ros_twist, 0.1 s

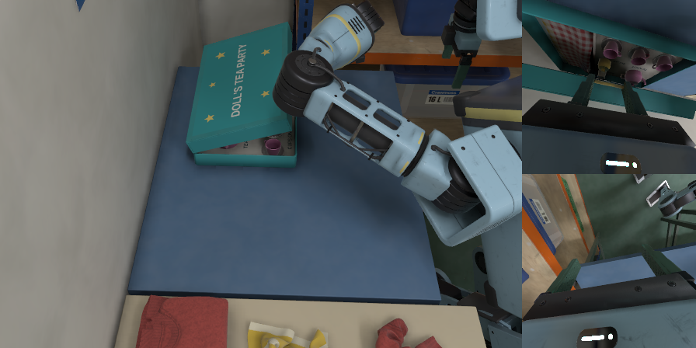R 445 -52 146, 0 0 -100, -89 46 0, 110. L 599 301 138, 32 60 -73, -89 46 -1, 50. Base. Camera -308 836 948, 60 -29 -75, -43 -90 0

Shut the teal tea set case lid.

right_twist: {linear: {x: 0.000, y: 0.000, z: 0.000}, angular: {x: 0.00, y: 0.00, z: 0.00}}
right_gripper: {position: 0.110}
left_twist: {linear: {x: -0.017, y: -0.023, z: -0.102}, angular: {x: 0.08, y: 0.00, z: -0.02}}
left_gripper: {position: 0.045}
cmd_vel: {linear: {x: 0.000, y: 0.000}, angular: {z: 0.00}}
